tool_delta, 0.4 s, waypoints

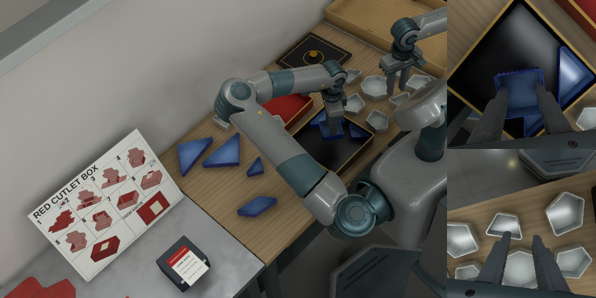R 382 1440 1243, -1 100 -1, -94 -1 -34, 34. L 145 1445 1103, -1 100 -1, -10 1 100, 43. Base. Camera 2419, -12 80 59, 99 15 0

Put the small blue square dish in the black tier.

R461385512500499530500 L464531522499500513504 B500500500
